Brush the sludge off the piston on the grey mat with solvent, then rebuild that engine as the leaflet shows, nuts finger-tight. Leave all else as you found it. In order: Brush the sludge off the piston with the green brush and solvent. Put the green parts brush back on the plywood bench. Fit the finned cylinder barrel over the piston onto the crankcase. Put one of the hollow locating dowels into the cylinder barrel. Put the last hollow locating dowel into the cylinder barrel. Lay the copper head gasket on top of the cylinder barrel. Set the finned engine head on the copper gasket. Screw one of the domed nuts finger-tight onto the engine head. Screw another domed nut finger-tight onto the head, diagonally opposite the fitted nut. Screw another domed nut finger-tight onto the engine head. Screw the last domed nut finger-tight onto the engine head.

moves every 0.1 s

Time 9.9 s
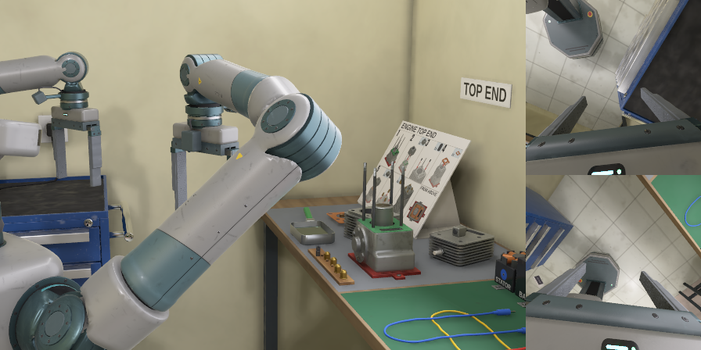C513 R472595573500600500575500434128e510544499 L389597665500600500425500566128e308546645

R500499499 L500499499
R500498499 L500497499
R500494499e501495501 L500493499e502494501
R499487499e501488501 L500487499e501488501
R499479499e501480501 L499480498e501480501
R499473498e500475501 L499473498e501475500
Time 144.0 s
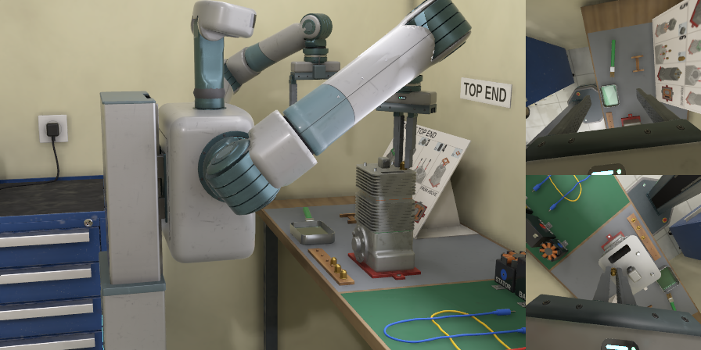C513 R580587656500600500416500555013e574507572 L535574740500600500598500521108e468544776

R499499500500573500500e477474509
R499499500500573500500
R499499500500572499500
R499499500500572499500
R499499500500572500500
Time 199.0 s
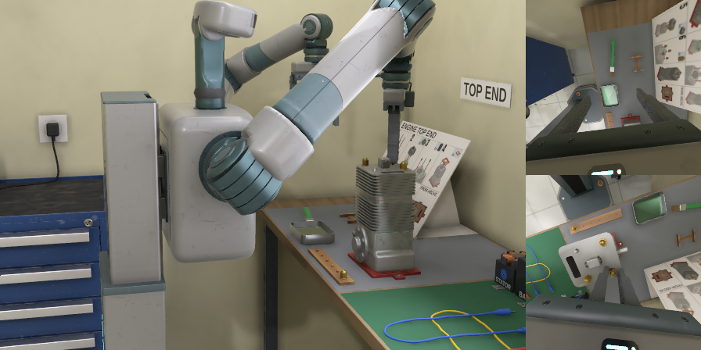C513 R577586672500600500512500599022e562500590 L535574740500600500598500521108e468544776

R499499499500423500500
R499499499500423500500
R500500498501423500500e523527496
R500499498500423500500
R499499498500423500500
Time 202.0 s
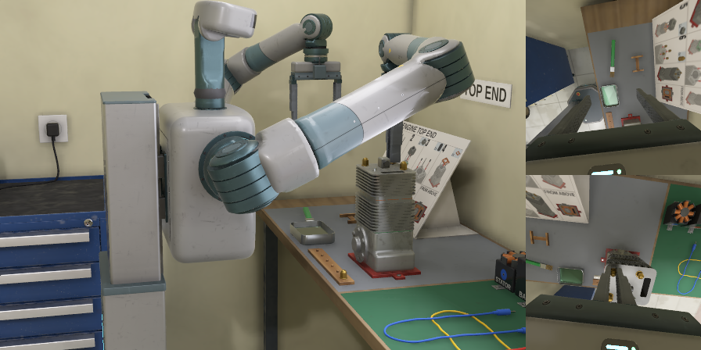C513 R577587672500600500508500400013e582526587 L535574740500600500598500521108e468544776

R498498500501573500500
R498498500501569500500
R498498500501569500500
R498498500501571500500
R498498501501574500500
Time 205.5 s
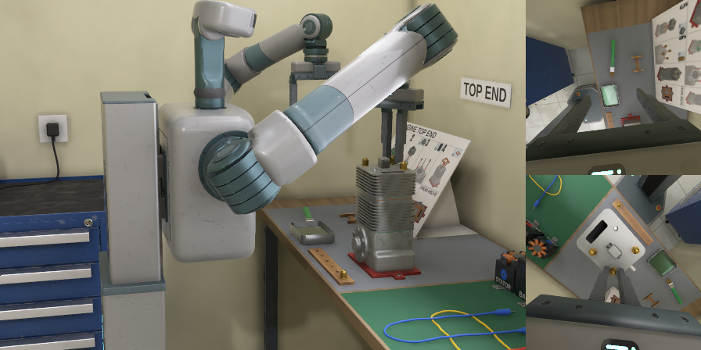C513 R577587672500600500424500565022e572510587 L535574740500600500598500521108e468544776

R499500499500423500500
R499499499500423500500
R499499499500424500500e514525501
R500499498501427500500e511520501
R499499498501431500500e507514501
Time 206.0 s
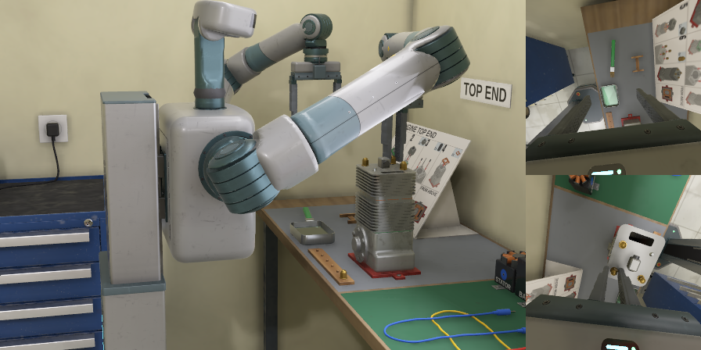C513 R577587672500600500411500454022e579520587 L535574740500600500598500521108e468544776

R499499498500432500500
R499499499500429499500
R499499499500426499500
R499500499500424500500e509522505
R499500498500423500500
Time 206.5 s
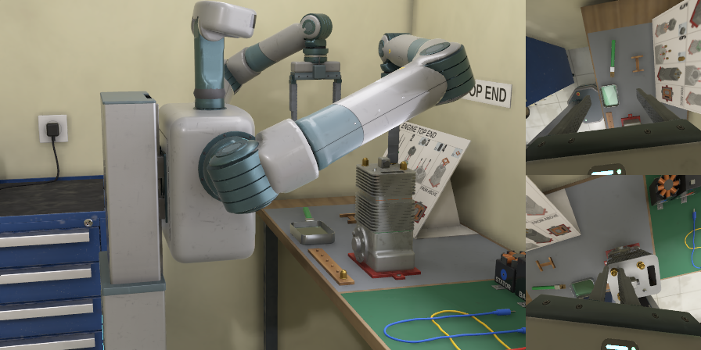C513 R577587672500600500493500400022e582527587 L535574740500600500598500521108e468544776

R499499498500423500500
R499499499500423499500
R499499499500423499500
R499499499500438499500e503513506
R499500498500461500500
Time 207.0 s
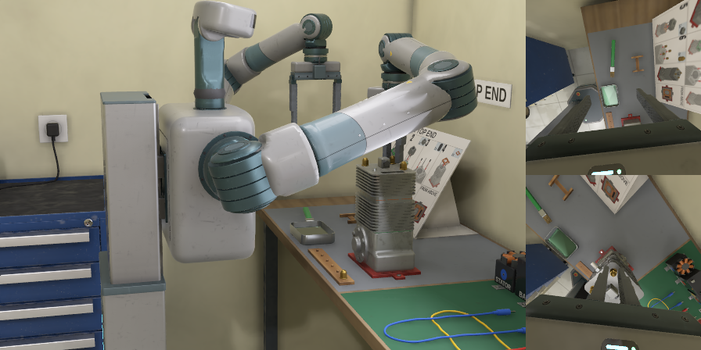C513 R577587673500600500582500442022e585535589 L535574740500600500598500521108e468544776

R499499498
hold
hold
hold
R499499499500525500478e493481499
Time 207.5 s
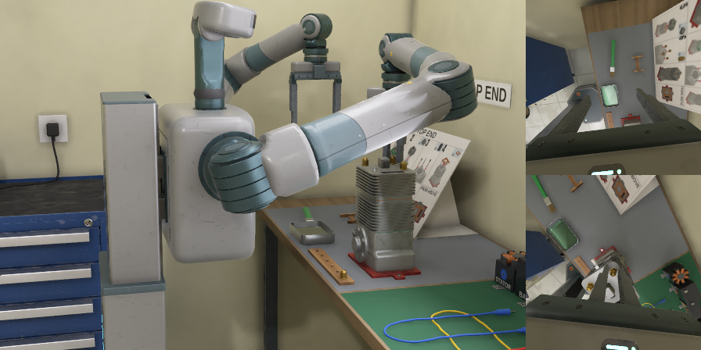C513 R577587672500600500586500449022e585536589 L535574740500600500598500521108e468544776

R499499499500549500500
R499499499500569500500e489470497
R499499499500575500500
R498499499500577500500
R498499499500576500500
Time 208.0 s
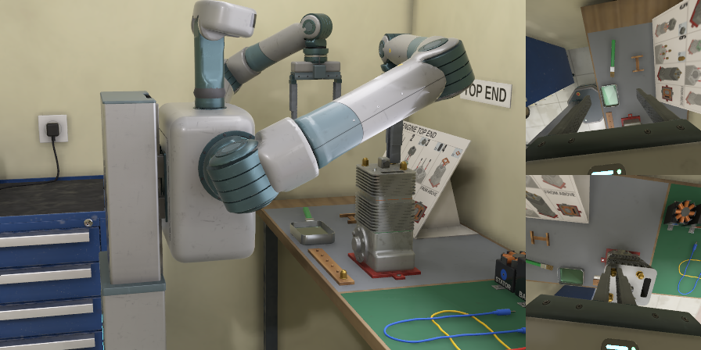C513 R577587672500600500519500402013e582526587 L535574740500600500598500521108e468544776

R498499499500573500500
R498499500500569500500
R498499500500569500500
R498499500500571500500
R498499500501574500500
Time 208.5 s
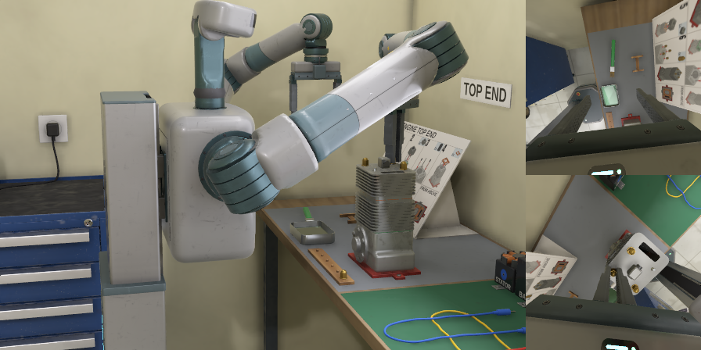C513 R577587672500600500420500440013e578518587 L535574740500600500598500521108e468544776

R498499501501576500500
R499499501501577500500e483477504
R499499501501577500500
R499499501501577500500
R499499501500577500500e477475508
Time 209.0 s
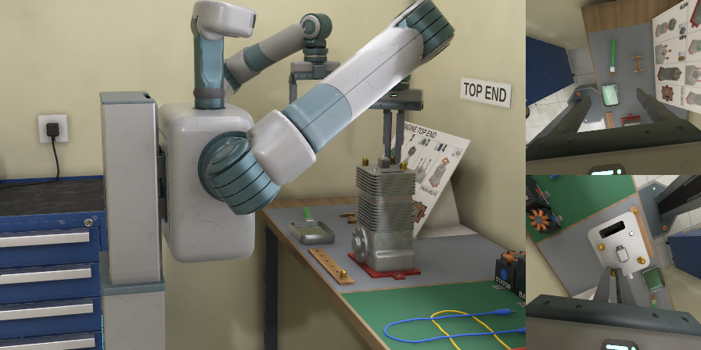C513 R577587672500600500406500534013e571509587 L535574740500600500598500521108e468544776

R499499501500577500500
R499499501500577500500
R500499501500577499500
R500499501500577499500
R500499501500577499500e467477517
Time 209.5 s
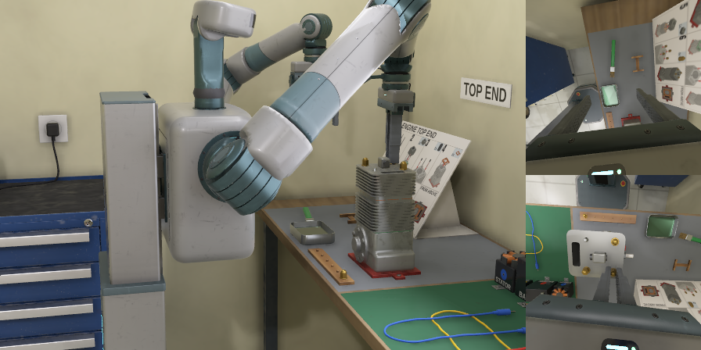C513 R577587672499600500498500600013e561498591 L535574740500600500598500521108e468544776

R500499500500578499500
R500499500500578499500
R500499500500577499500
R500499500500562500500
R500499499500538500500
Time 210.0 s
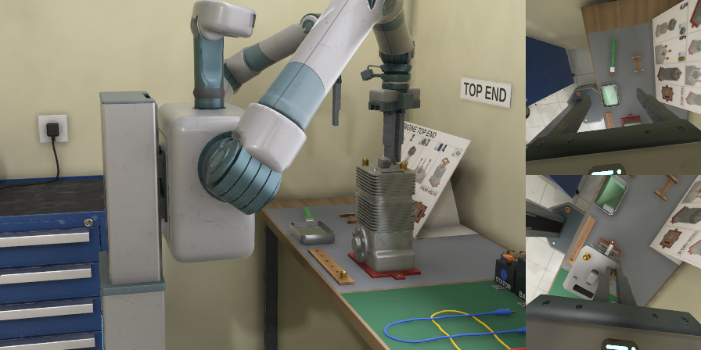C513 R577587672500600500581500559013e547490597 L535574740500600500598500521108e468544776

hold
hold
hold
hold
R499499499500497499510
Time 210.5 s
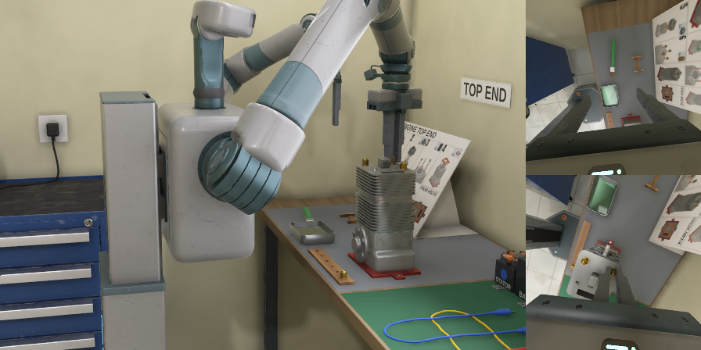C513 R577587672500600500589500546018e545489598 L535574740500600500598500521108e468544776

R499499499500491499509e510506498
R498499499500473500500e531517487
R499499498500453500500
R500499498500437500500
R501499498500429500500
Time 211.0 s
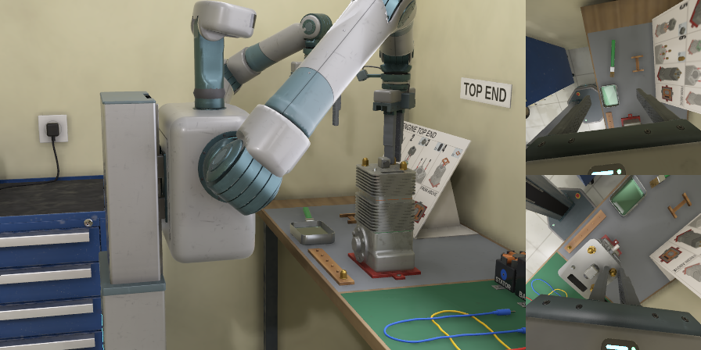C513 R577587672500600500553500585022e555494593 L535574740500600500598500521108e468544776

R499499499500425500500
R499499499500424500500
R499499499500423499500
R500499498501423499500
R499499498501423500500
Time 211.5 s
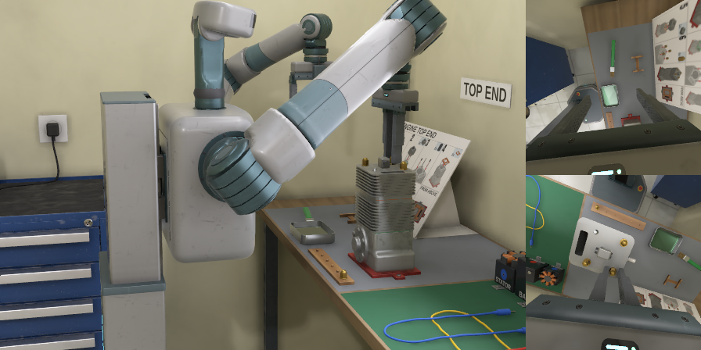C513 R577587672500600500459500591022e568505588 L535574740500600500598500521108e468544776

R499499499500423500500
R499499499500423500500e520527500
R499499499500423500500
R499499499500423500500
R499499498500424500500
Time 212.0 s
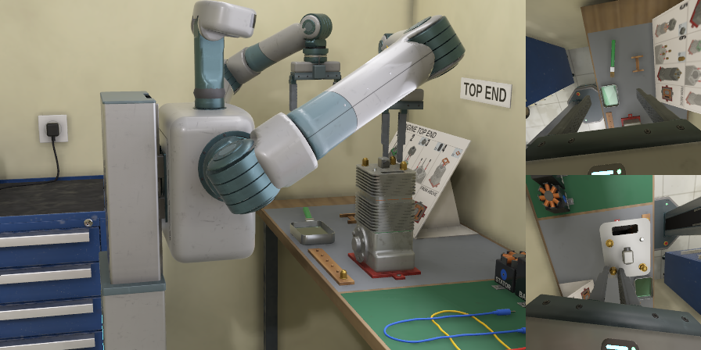C513 R577587672500600500400500494022e576516587 L535574740500600500598500521108e468544776

R500500498500427500500
R500500498500431500500e509517503
R499500499500431500500
R499499499500429499500e506514503
R498499499500426500500
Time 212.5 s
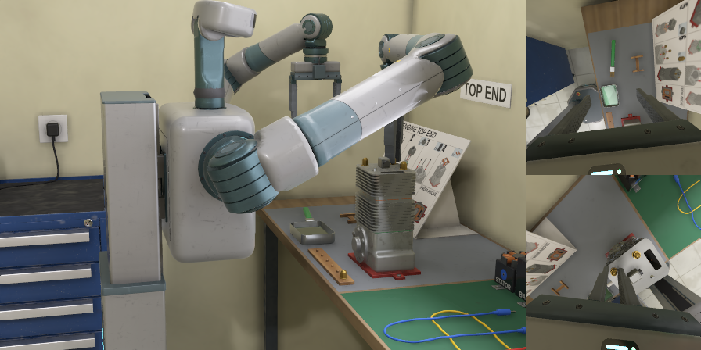C513 R577587672500600500452500412022e581524587 L535574740500600500598500521108e468544776

R499499498500424500500
R499499498500423500500
R500499499500423499500e507520505
R499499499500423499500
R498499499500423499500
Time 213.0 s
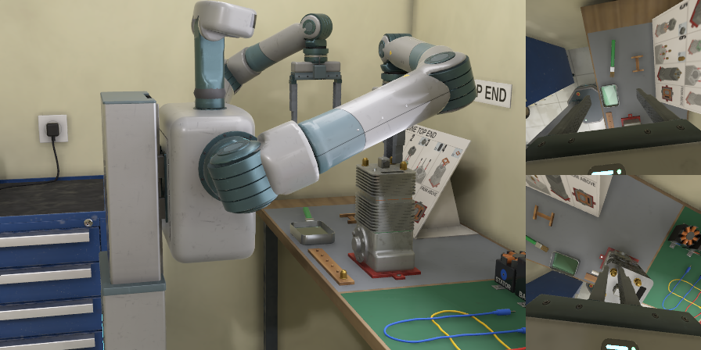C513 R577587672500600500556500417022e584532588 L535574740500600500598500521108e468544776

R499500498500438500500
R499500498500461500500
hold
R499499499
hold
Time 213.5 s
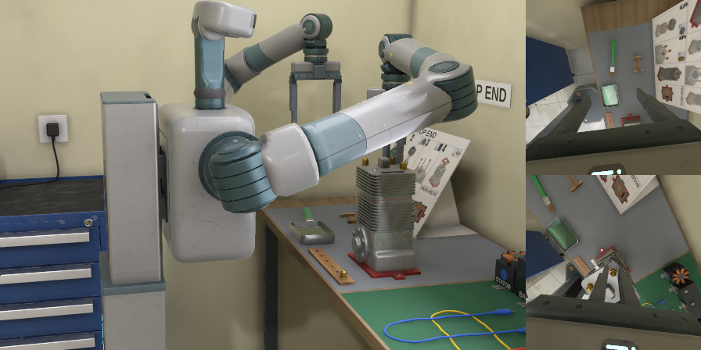C513 R577587672500600500587500450022e586536589 L535574740500600500598500521108e468544776

hold
R499499499500503500478
R499499498500509500500
R499499498500526500500e497492500
R499499498500543500500
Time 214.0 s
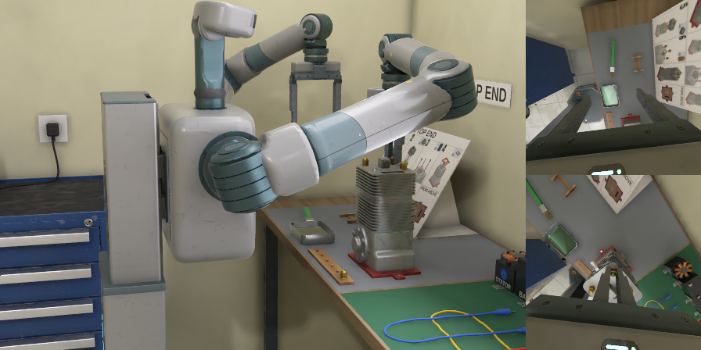C513 R577587672500600500578500437013e585535589 L535574740500600500598500521108e468544776

R499499499500559500500
R498499499500567500500
R498499499500571500500
R498499499500572500500e492481499
R498499499500572500500
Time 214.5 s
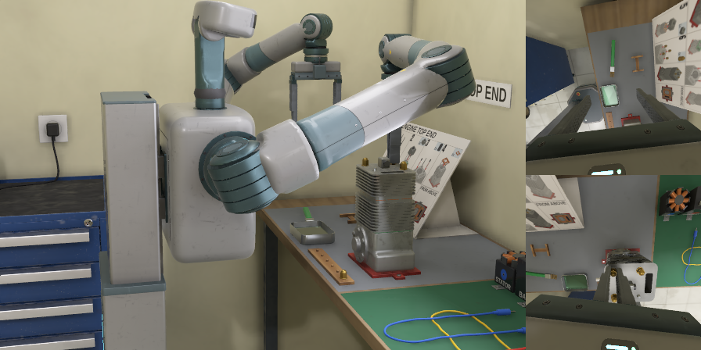C513 R577587672500600500493500400013e583529588 L535574740500600500598500521108e468544776

R498499500501572500500
R498499500501572500500
R498499500501573500500e489480500
R498499501501573500500
R498499501501573500500
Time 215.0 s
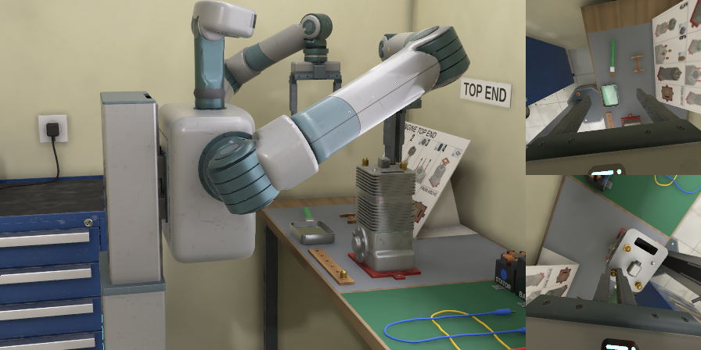C513 R577587672500600499411500455013e579520587 L535574740500600500598500521108e468544776

R498499501501572500500e486478503
R499499501501572500500
R499499501501572500500
R499499501501573500500e481476505
R499499501500573500500
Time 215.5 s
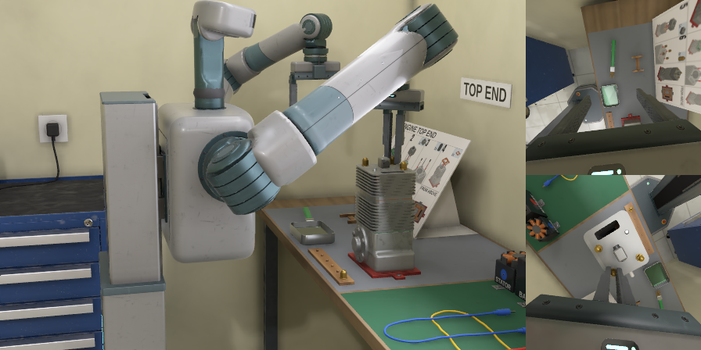C513 R577587672499600500410500544013e573511587 L535574740500600500598500521108e468544776

R500499501500573499500
R500499501500573499500
R500499501500572499500
R500499501500572499500e473477512
R500499501500572499500
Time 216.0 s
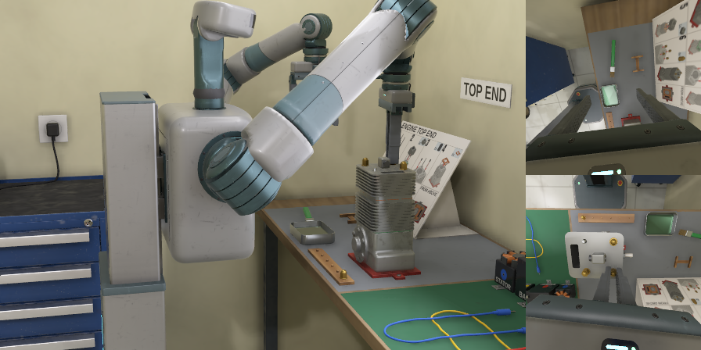C513 R577587672499600500502500600013e563501590 L535574740500600500598500521108e468544776

R500499500500573499500
R500499500500570499500
R500499500500551500500
R500499500500529500500
hold
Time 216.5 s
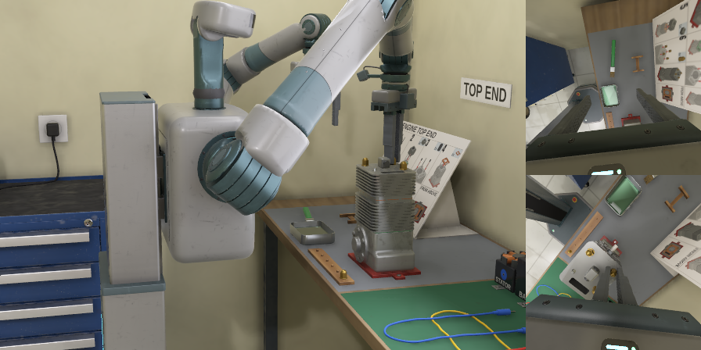C513 R577587672500600500569501572015e553494594 L535574740500600500598500521108e468544776

hold
hold
hold
R500499499501499499513
hold
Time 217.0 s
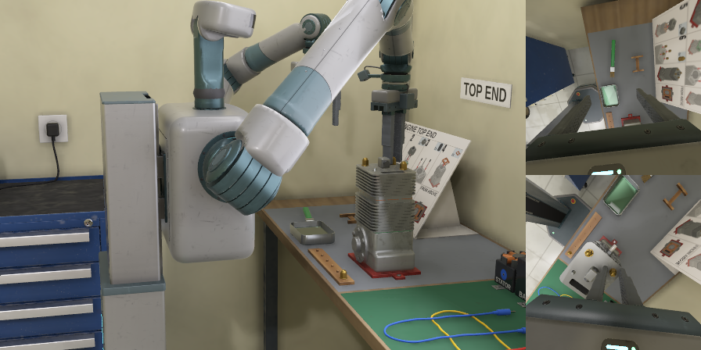C513 R577587672500600500570500571028e553493594 L535574740500600500598500521108e468544776

hold
R499498498500500500500
R498490498500498500500
R498477497500495500500
R494466492500482500500
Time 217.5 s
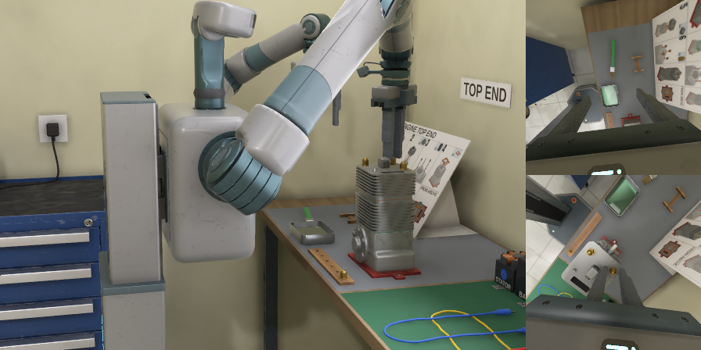C513 R577583672500600500567500574028e553493593 L535574740500600500598500521108e468544776

R487461483500463500500
R478466473500446500500e509493466
R472475465500437500500
R469484460500434500500
R467491458500433500500
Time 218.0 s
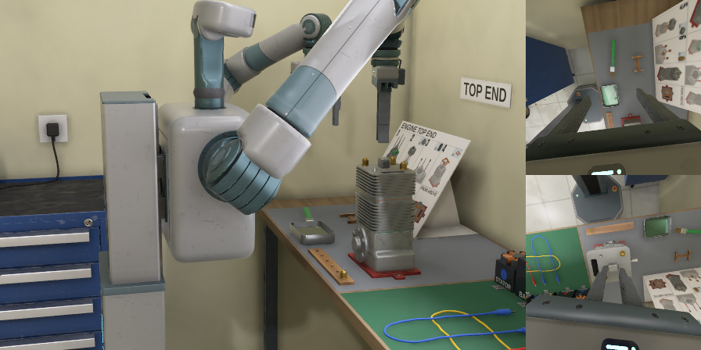C513 R567572661500600500497500600028e556489579 L535574740500600500598500521108e468544776

R466497458500433500500
R466502458500433500500
R467509459500433500500e525519464
R469517461499433500500e527524470
R472527465499433500500e529530478
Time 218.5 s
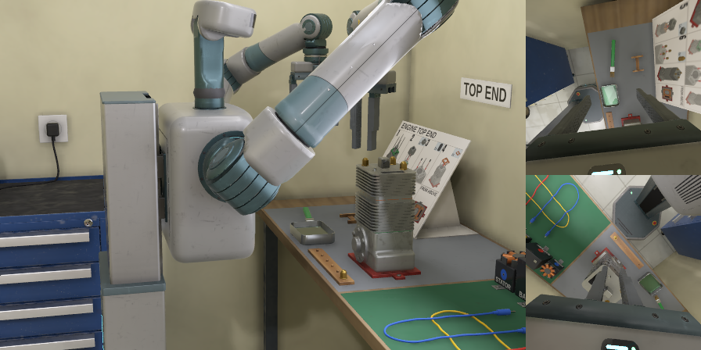C513 R554575644501600500416500554028e565495561 L535574740500600500598500521108e468544776

R475535470499433500500e533537485
R479541475499433501500e535542492
R483545479499433501500e536546498
R486548482499433501500e535550503
R488550485500433500500e533553506
